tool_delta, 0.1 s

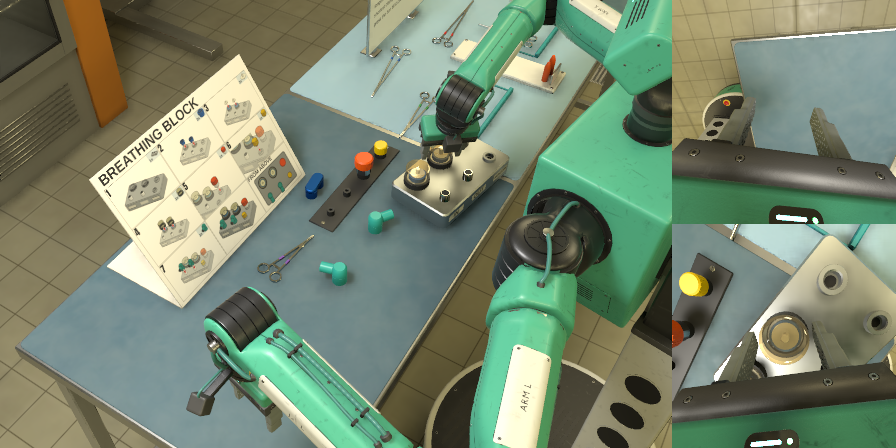R 220 1079 1168, -4 94 33, 99 0 13, 62. L -115 976 520, 1 100 0, -69 1 72, 62. Base. Camera 1158, 0 75 67, 100 0 0

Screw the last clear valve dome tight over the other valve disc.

R500501500501500500500 L500500500 B500500500
